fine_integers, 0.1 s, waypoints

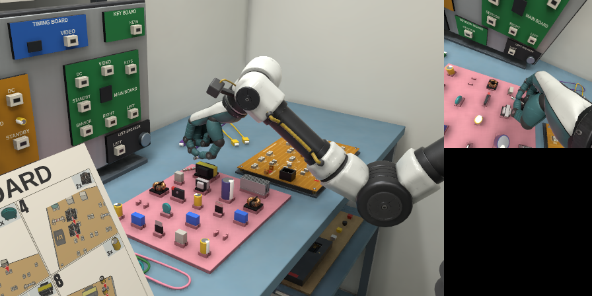R 633 -276 77, 12 19 -97, 85 -53 1, 0, tips 18 36 106, 19 52 108, 7 44 67, -10 41 60, -21 41 54. Base. Camera 420 589 489, 17 -90 -40, -98 -20 3
63342,-27605,7728,-26434,-14619,-3058,0,1809,3617,10608,1931,5236,10785,659,4427,6689,-1004,4141,5952,-2140,4066,5359,0,0,0

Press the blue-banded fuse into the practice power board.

57568,-33735,7687,-26466,-14501,-2960,54,1831,4014,10405,2001,4849,10565,660,4426,6489,-1007,4241,5790,-2171,4099,5330,43,37,-3
